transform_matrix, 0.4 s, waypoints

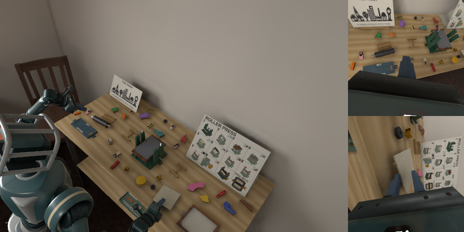R 421 -366 34, 90 17 -41, 40 6 91, 30. L 451 274 279, 66 -25 -71, -36 -93 0, 0. Base. Camera -68 -786 1298, 57 44 -69, 65 -76 5
right matrix: -0.180 0.401 0.898 0.421 0.984 0.062 0.169 -0.366 0.012 0.914 -0.406 0.034; gripper: 0.030
left matrix: 0.663 -0.358 0.657 0.451 -0.253 -0.934 -0.253 0.274 0.704 0.001 -0.710 0.279; gripper: 0.000
base: 0.000 0.000 0.000

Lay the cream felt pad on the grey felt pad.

right gripper: 0.000
